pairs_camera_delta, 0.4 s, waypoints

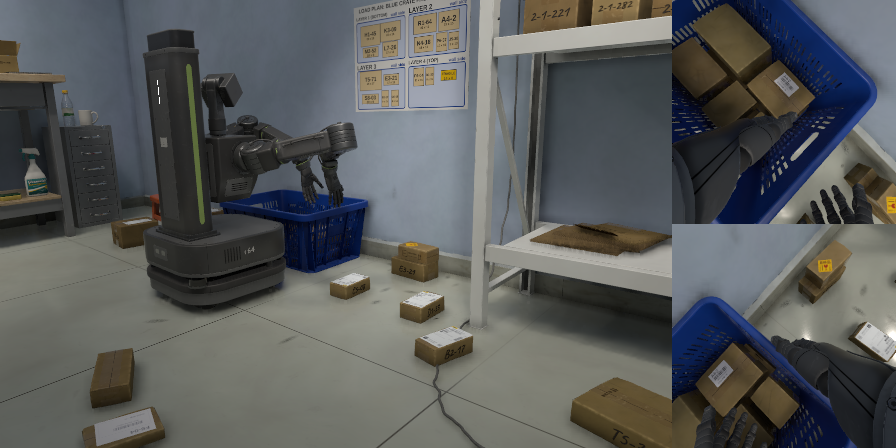R -35 -141 2111, -43 43 80, 61 79 -9, 31, tips 58 74 73, 27 113 88, 5 122 93, -18 114 89, -40 96 78. L -62 -145 2138, 70 65 -28, 27 -61 -74, 31, tips 58 -74 73, 27 -113 89, 5 -122 93, -18 -114 89, -40 -96 77. Base. Camera 673, -3 -97 -22

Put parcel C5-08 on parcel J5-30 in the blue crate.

R: position x=-2 y=+6 z=-84 rotation rx=-0.8 ry=-1.4 rz=+5.2 thumb thumb_x=+0 thumb_y=+0 thumb_z=+0 middle middle_x=+0 middle_y=+0 middle_z=+0 ring ring_x=+0 ring_y=+0 ring_z=+0 little little_x=+0 little_y=+0 little_z=+0 | L: position x=+19 y=+8 z=-103 rotation rx=-5.9 ry=+0.2 rz=+0.1 thumb thumb_x=+0 thumb_y=+0 thumb_z=+0 index index_x=+0 index_y=+0 index_z=+0 middle middle_x=+0 middle_y=+0 middle_z=-1 ring ring_x=+0 ring_y=+0 ring_z=+0 little little_x=+0 little_y=+0 little_z=+0 | base forward=+0 left=-1 turn_left=+0.0
